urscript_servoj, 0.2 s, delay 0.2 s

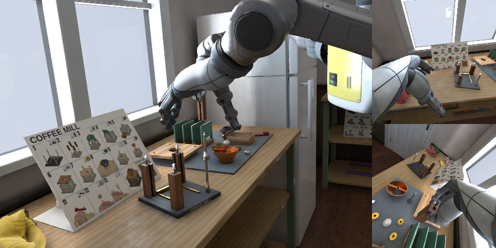R joints 77 100 -83 113 124 -46 -39, 545 -431 254, 0 0 -100, 57 82 -1, 22, tips 15 30 134, 25 68 135, 6 69 135, -12 47 60. L joints 23 80 0 105 110 -67 12, 582 418 342, -9 -51 -86, -94 33 -10, 104, tips 9 10 133, 25 -112 135, 6 -113 135, -11 -113 131. Torso joints 751. Base. Camera 612 1021 473, 1 -97 -23, -100 1 -8
servoj([1.3463, 1.7413, -1.4466, 1.9692, 2.1653, -0.7986, -0.6797]) # right
rq_move(200) # right
set_thumb([0.015, 0.030, 0.134]) # right
set_index([0.025, 0.068, 0.135]) # right
set_middle([0.006, 0.069, 0.135]) # right
set_ring([-0.012, 0.047, 0.060]) # right
servoj([0.3934, 1.3898, 0.0001, 1.8281, 1.9275, -1.1696, 0.2135]) # left
rq_move(0) # left
set_thumb([0.009, 0.010, 0.133]) # left
set_index([0.025, -0.112, 0.135]) # left
set_middle([0.006, -0.113, 0.135]) # left
set_ring([-0.011, -0.113, 0.131]) # left
set_torso([0.751])
set_base([0.000, 0.000, 0.0000])

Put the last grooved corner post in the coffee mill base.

servoj([1.4045, 1.6516, -1.4670, 2.1956, 1.8167, -0.6795, -0.1629]) # right
rq_move(236) # right
set_thumb([0.016, 0.057, 0.125]) # right
set_index([0.023, 0.055, 0.131]) # right
set_middle([0.006, 0.056, 0.130]) # right
set_ring([-0.012, 0.046, 0.060]) # right
servoj([0.3928, 1.3901, 0.0009, 1.8281, 1.9279, -1.1692, 0.2134]) # left
set_base([0.000, 0.000, -0.0004])
